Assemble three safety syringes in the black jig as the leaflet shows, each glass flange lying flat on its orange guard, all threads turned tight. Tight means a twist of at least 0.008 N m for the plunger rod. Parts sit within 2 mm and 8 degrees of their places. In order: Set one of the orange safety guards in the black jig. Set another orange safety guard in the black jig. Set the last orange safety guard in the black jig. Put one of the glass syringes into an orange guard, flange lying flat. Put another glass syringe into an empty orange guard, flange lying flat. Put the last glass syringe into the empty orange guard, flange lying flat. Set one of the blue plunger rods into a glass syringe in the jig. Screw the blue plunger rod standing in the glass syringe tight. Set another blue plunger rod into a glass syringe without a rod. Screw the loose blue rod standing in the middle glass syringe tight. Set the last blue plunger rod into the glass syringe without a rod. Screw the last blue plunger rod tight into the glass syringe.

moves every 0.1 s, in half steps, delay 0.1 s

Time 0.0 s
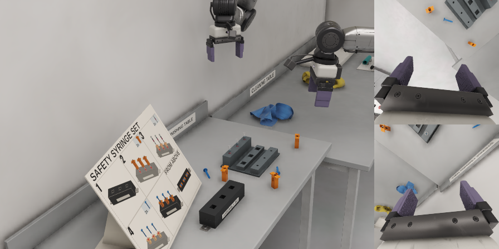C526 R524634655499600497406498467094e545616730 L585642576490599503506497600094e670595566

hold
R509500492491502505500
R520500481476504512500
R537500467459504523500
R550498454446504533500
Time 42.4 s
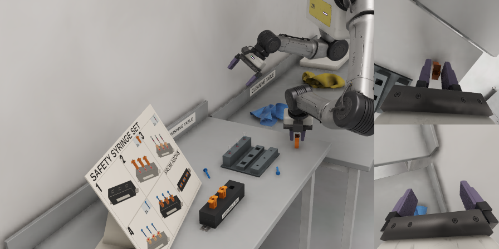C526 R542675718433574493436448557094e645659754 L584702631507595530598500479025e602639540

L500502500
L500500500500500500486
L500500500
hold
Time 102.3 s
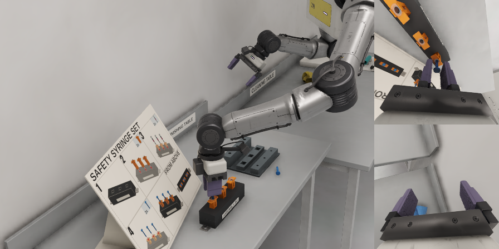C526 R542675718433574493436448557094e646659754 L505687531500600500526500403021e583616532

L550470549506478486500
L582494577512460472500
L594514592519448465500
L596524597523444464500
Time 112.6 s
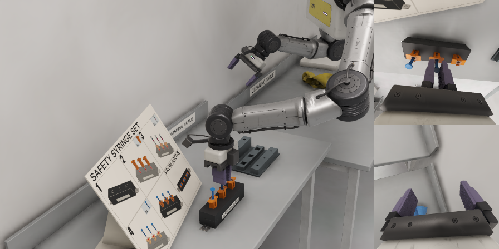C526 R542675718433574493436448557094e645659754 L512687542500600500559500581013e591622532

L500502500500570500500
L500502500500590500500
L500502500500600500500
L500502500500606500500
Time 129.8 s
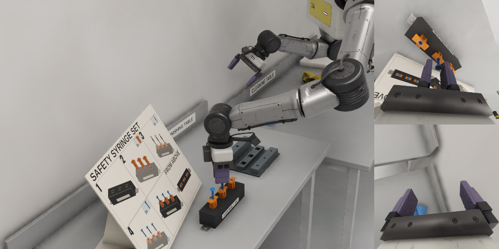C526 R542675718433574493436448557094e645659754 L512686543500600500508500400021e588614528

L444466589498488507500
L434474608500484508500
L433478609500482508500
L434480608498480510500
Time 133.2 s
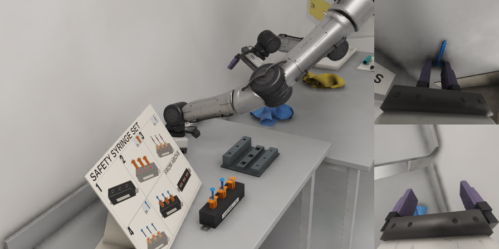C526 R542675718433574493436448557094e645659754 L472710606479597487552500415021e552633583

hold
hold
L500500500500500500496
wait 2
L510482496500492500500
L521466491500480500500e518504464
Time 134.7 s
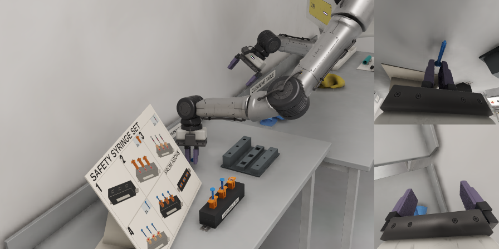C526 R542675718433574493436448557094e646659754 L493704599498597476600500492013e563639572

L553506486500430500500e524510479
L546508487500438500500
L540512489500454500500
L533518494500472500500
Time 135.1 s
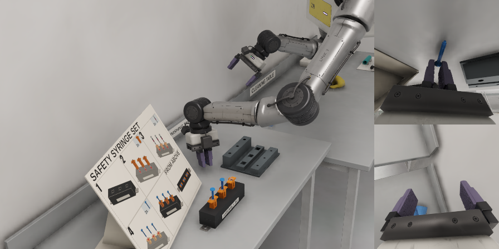C526 R542675718433574493436448557094e645659754 L504705596510597478592500540013e569642568

L518520496500486500500
L506518497500496500513
L500510500
hold
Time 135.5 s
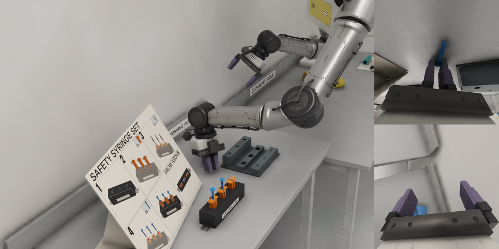C526 R542675718433574493436448557094e645659754 L507709595511597479587500549013e572645567

hold
hold
hold
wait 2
L499484501506500503504
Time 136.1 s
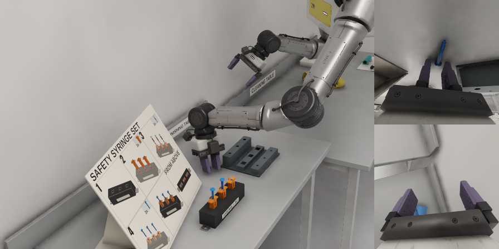C526 R542675718433574493436448557094e645659754 L507709595511597479588500548026e572645568

L498472504515500507500
L497476506534500518500
L496486510550500526500
L496490510559500532500
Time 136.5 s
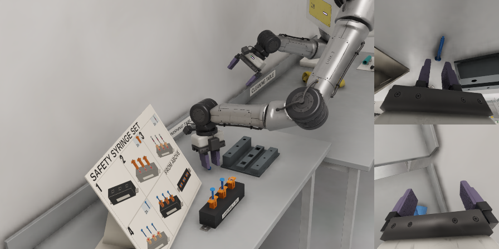C526 R542675718433574493436448557094e645659754 L507705596505600492588500548030e576644563

L493488513562500535500
L491486514560500534500
L493486513557500531500e558518488
L493488510546500525500
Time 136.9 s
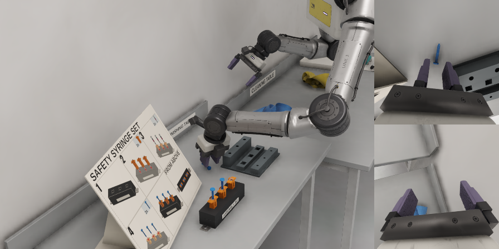C526 R542675718434574493436448557094e645659754 L505702599481592535588500548030e589646554

L496492507532498519500
L494496506521498513500
L497500503511500506500
hold
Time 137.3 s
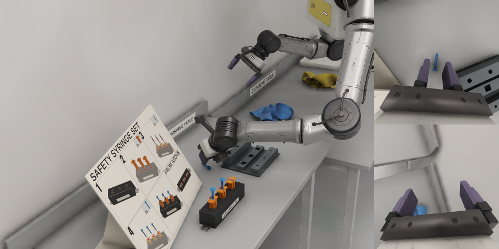C526 R542675718433574493436448557094e645659754 L504700600468576557587500549030e597649554

L501500501501500501500
L501500501
hold
hold
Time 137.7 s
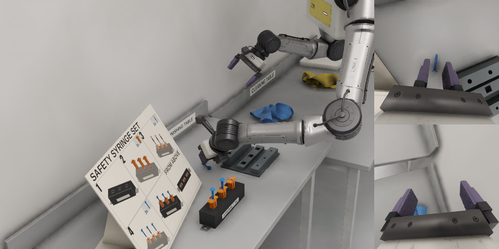C526 R542675718433574493436448557094e645659754 L504701600468574559587500549030e597650555

L498512504500500500494
L498526507
L500530506
L499524501
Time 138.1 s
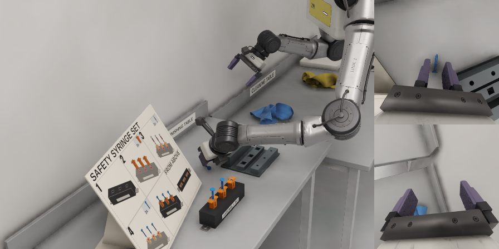C526 R542675718433574493436448557094e645659754 L504703601468574559587500549025e597651556

L500516497
L500510500
hold
hold
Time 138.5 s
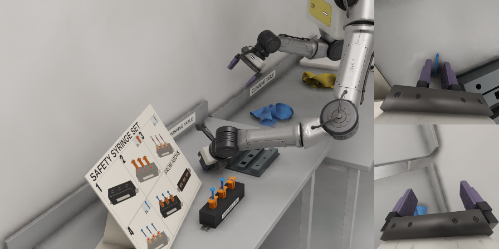C526 R542675718433574493436448557094e645659754 L504707601468574559587500548024e596652558

L500500500500500500486
hold
hold
hold
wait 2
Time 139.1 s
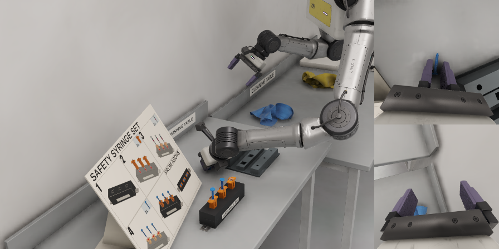C526 R542675718433574493436448557094e645659754 L504707601468574559587500548016e596652558

hold
hold
L506480489496508498496
L512462478490520496500
L518460464478538491500
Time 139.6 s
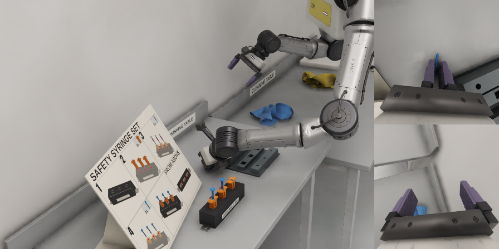C526 R542675718433574493436448557094e645659754 L504706601469575559588500547013e596651557

L522470459466554488500
L523474458461562491500
L524478455461564494500
L522480454459564498500
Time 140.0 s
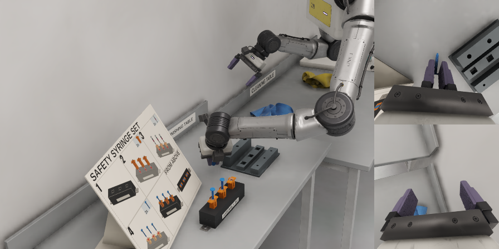C526 R542675718433574493436448557094e646659754 L509699593493588547599501512013e589642549

L519478454459566503500
L518478452460566511500e493470476
L518480452462564515500
L517480454463564519500
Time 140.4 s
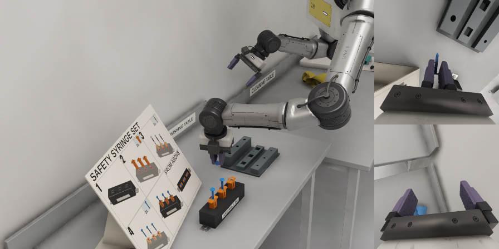C526 R542675718433574493436448557094e646659754 L513694582506598518593501464013e585634544

L512478455467564523500
L511478456470564526500
L509478458474562531500
L508478459478564535500
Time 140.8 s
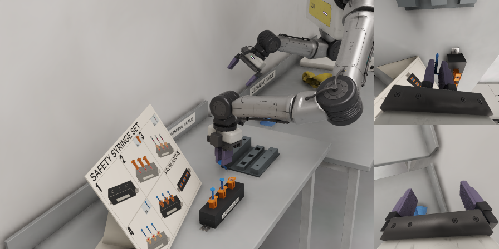C526 R542675718433574493436448557094e646659754 L516689573491599492566500425013e589627535

L509478461482564536500
L511478462486564538500
L509478463491562539500
L511478465496562540500
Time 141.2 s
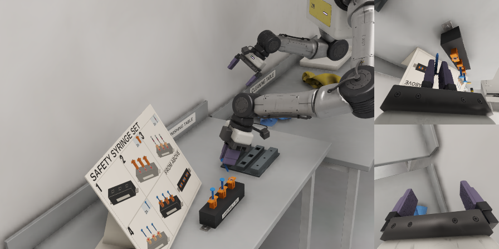C526 R542675718433574493436448557094e645659754 L518684564460591490523500403013e601617525

L512480466502558537500
L513488465504546530500
L513498465505530520500
L509506478504516510500
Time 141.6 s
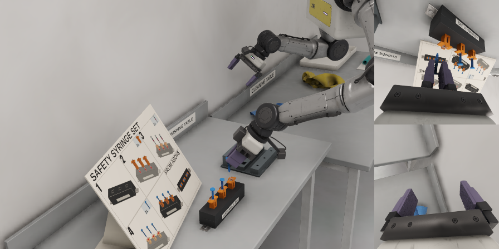C526 R542675718433574493436448557094e645659754 L520681557438578509485499401013e613605518

L503510492
L500508500
L500504500
hold
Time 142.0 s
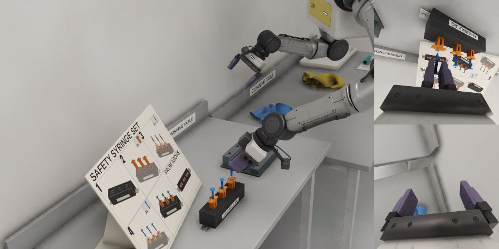C526 R542675718433574493436448557094e646659754 L522682553435574517474500403013e614603517

L500502500499500501500
hold
hold
hold
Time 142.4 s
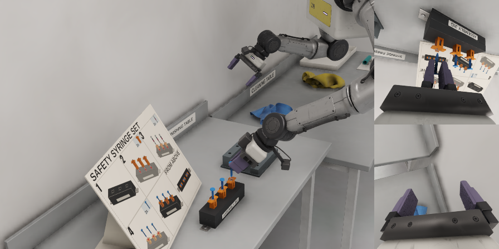C526 R542675718433574493436448557094e646659754 L522683553434573517475499403013e614603518

L500504500
L500508500497500500500
L500514500
L500516500
L500516500
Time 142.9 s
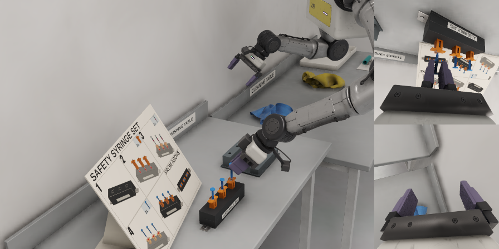C526 R542675718433574493436448557094e646659754 L522684553434574516475498403013e614605518

L500514500
L499512499
L499510499
L500506500
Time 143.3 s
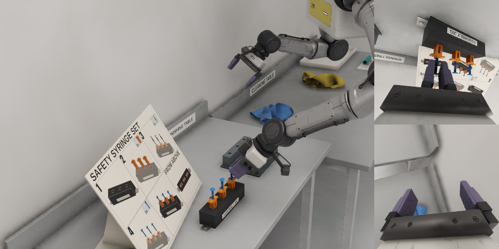C526 R542675718433574493436448557094e646659754 L522687553434574516475498403013e614607519

hold
hold
L500500500500500500510
L500500500500500500509
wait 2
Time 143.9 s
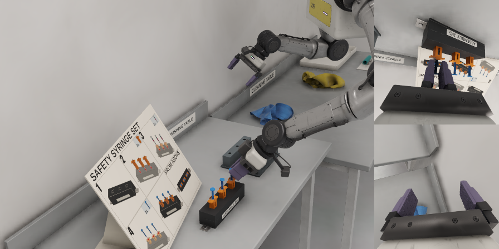C526 R542675718433574493436448557094e646659754 L522688553434574516475498403013e614607519

hold
hold
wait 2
L496498501497490486500
L493494501495478469500
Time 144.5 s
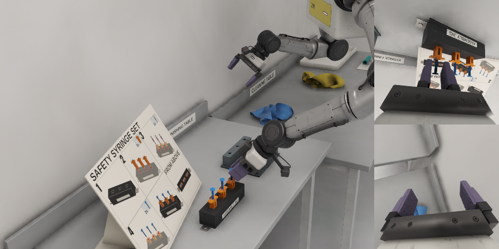C526 R542675718433574493436448557094e646659754 L522688553434574516475498403022e614607519

L491494503495466452500
L496496501497454436500
L497496503504442427500
L496496504511432428500
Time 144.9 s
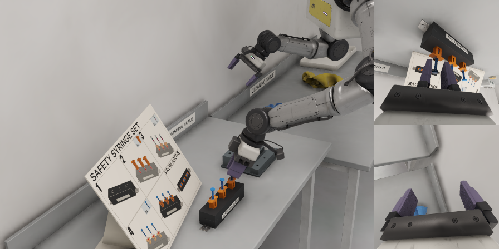C526 R542675718433574493436448557094e646659753 L520687553460592500498500400022e604608521

L494498503515420449500
L497500500510410473500
L501502499506408489500
L500500500502414496500
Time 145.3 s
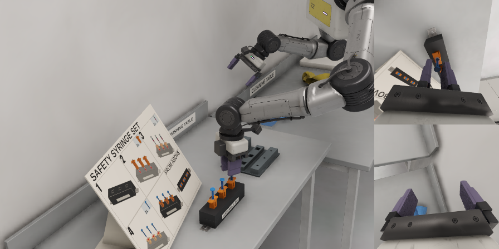C526 R542675718433574493436448557094e646659753 L520687554498600500554500416022e593614526

L500500500500428500500
L500500500499444501500
L501502499500462500500
L499500501500478500488
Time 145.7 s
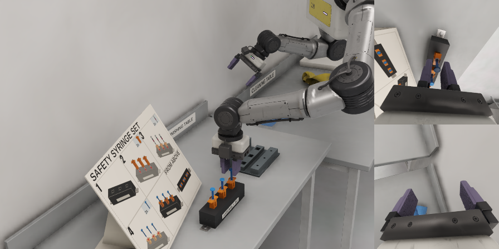C526 R542675718433574493436448557094e645659754 L520687554500600500590500456022e593615527

L499500501500490500500
L500500500500496500500
hold
hold
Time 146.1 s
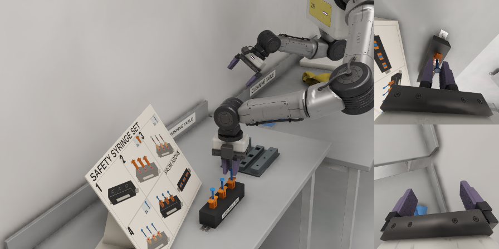C526 R542675718433574493436448557094e646659754 L520687554500600500594500467014e593616527

hold
L500500500500500500496
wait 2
L500500500500528500500
L500500500500558500500
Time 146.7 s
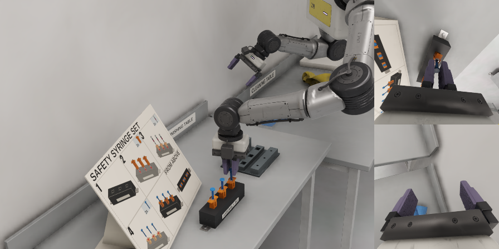C526 R542675718433574493436448557094e646659754 L520687554500600500594500465013e593616527

L500500500500578500500
L500500500500586500500
L500500500500590500500
L500500500500590500500
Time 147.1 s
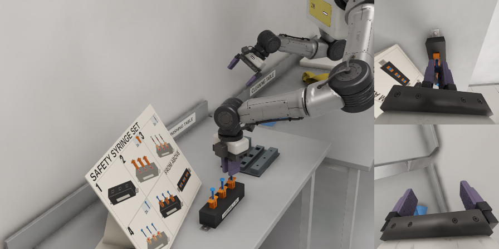C526 R542675718433574493436448557094e646659754 L520687554500600500558500419013e592614527

L500500500500590500500
L500500500500588500500
L500500500500580500500
L500500500500566500510
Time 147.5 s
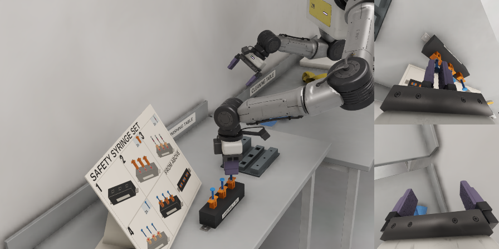C526 R542675718433574493436448557094e646659754 L520687554500600500496500400013e591612526

L500500500500540500506
L500500500500516500500
L500500500500504500500
hold
